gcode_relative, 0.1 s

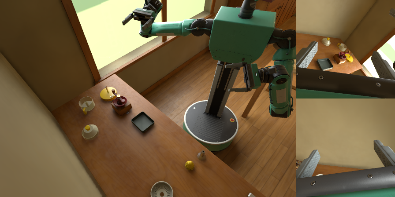R 508 -485 693, 99 -8 -7, -8 -100 3, 110. L 526 24 521, 40 -91 -7, -82 -39 41, 110. Base. Camera 1237 5 1126, -55 -35 -76, -45 89 -8

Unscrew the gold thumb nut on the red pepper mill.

T1 G91 G1 X0.1 Y-0.8 Z-0.2
T2 G91 G1 X0.0 Y-1.0 Z0.0
M100 (base) 12.1 -27.6 -1.3
